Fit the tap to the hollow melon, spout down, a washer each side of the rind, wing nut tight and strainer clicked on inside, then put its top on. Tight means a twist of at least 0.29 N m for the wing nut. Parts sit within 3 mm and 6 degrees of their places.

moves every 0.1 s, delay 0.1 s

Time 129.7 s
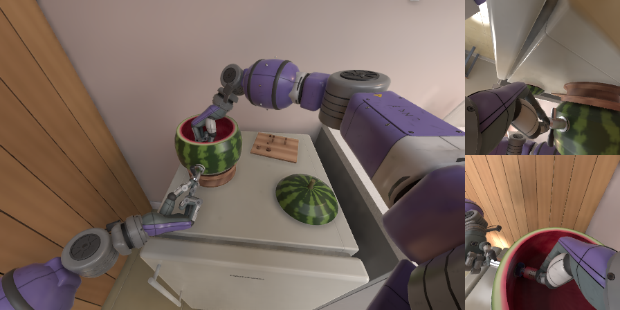C541 R479583352507586449403517516000t514542624i516553626m507544568r490542560e556533328 L475586318541466585423437511000t514464624i518453624m506456568r490459561e402576216 E467541

R499502490t503518492i504477490m500500497r500501497 Lt502490498
R499502489t503517493m500500497e501498501 L499498510500499500500t503489498
Rm500501498r500501498e500497501 Li500503499
Rm500501498
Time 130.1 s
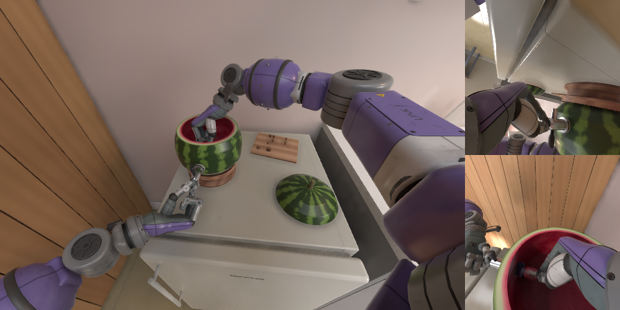C541 R479583352506586450403517517000t513544623i516553626m507544564r490543557e557532328 L476586318541466585423437512000t512465624i519455624m506456568r490459561e402576216 E467541

Lt504489497i500504498
Lt504490497
Lt505489498
R498502491 L499497509
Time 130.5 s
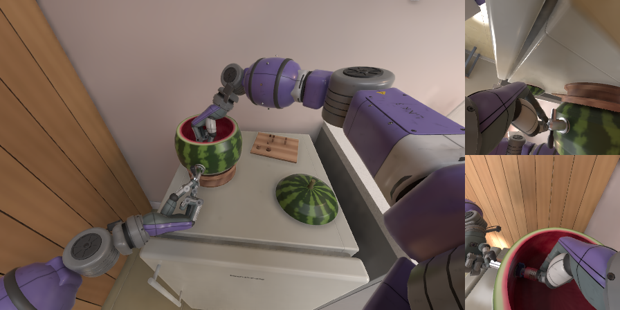C541 R479583352506586450403517516000t513544623i516553626m507545563r490543556e557532328 L476587318541466585423437512000t510463624i517453624m506456568r490459561e402576216 E467541

R499501493 L499497507
R499500496 L499498505
R500500500 L499499502
R500499502 L499500499
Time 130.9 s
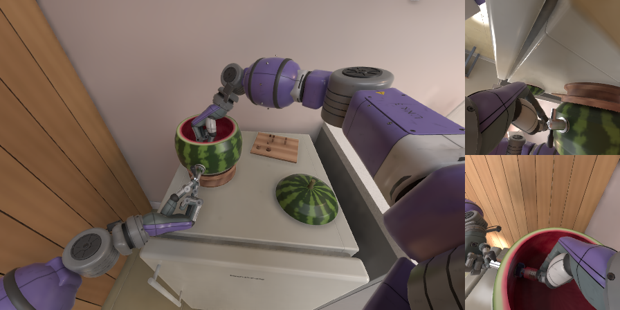C541 R479583352507586449403517516000t513544623i516552626m507545563r490543556e556532328 L475587318541466585423437511000t510462625i517451625m506456568r490459561e402576215 E467541

R501499504 L499501496
R501499504 L500501494
L500501493t504491497i501506498
Lt504490497i501507498m500500499r500500499
